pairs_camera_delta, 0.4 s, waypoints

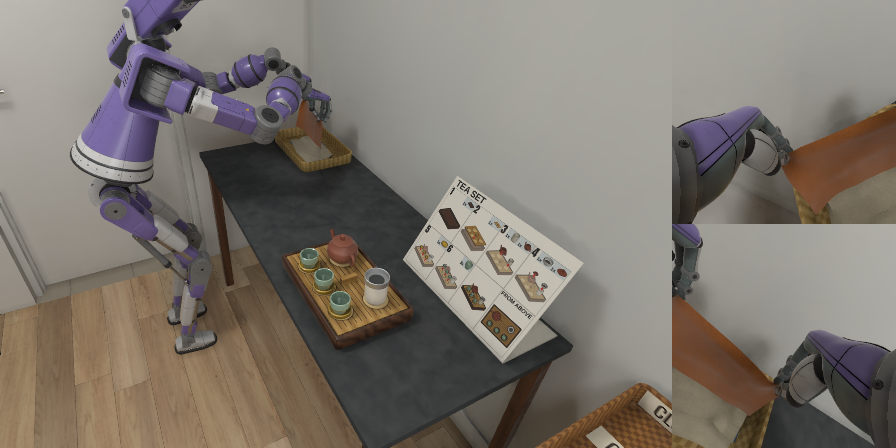R -57 -422 1734, 11 76 63, 88 -37 30, 0, tips 14 36 123, 21 47 125, 7 47 122, -13 47 121. L -134 -542 1895, 10 76 64, -88 38 -30, 0, tips 15 -49 120, 23 -57 126, 4 -53 125, -13 -49 122. Base. Camera 1636, 3 -81 -59

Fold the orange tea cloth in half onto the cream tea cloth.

R: position x=+24 y=-5 z=+9 rotation rx=+1.2 ry=+0.5 rz=-1.6 thumb thumb_x=+6 thumb_y=+37 thumb_z=-20 index index_x=-3 index_y=-24 index_z=-14 middle middle_x=-2 middle_y=-6 middle_z=-3 ring ring_x=+0 ring_y=+0 ring_z=+0 | L: position x=+28 y=-7 z=+12 rotation rx=+0.8 ry=+0.6 rz=-1.4 thumb thumb_x=+6 thumb_y=-28 thumb_z=-18 index index_x=-4 index_y=+27 index_z=-14 middle middle_x=+1 middle_y=+11 middle_z=-6 ring ring_x=+0 ring_y=-1 ring_z=+0 | base forward=+0 left=+0 turn_left=+0.0
